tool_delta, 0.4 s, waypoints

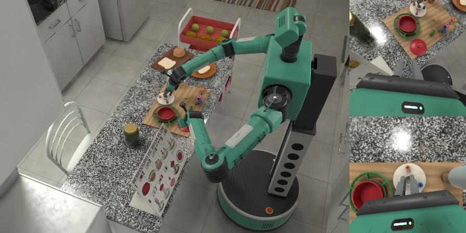R -85 1575 1589, -44 89 10, 21 -1 98, 13. L 33 1447 1219, -21 82 53, 92 -1 38, 22. Base. Camera 1647, -1 75 66, 100 1 0

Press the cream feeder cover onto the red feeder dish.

R499500502500500500534 L500500500 B500500500
